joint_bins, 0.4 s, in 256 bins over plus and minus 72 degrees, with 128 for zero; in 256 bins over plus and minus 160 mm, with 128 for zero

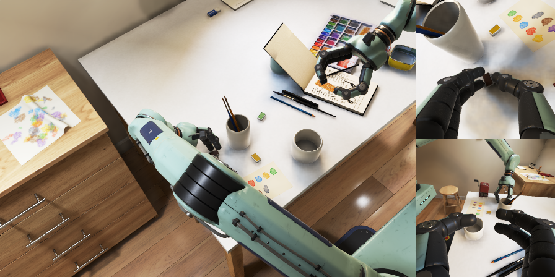R joints 4 24 -13 114 32 81 -73, 527 -123 220, 6 91 -41, 100 -5 4, 34, tips 0 -29 158, 15 28 159, -15 28 159. L joints 12 54 3 70 -12 79 -74, 672 192 30, -15 -55 -82, -81 55 -23, 14, tips 0 24 176, 15 -11 177, -15 -15 178. Torso joints 407. Camera 165 466 975, 49 -26 -83, -60 -80 -10

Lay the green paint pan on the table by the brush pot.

101 130 121 118 106 97 171 55 128 128 129 128 128 128 128 127 128 127 121 128 124 123 141 126 64 128 132 129 128 117 129 128 121 128 128
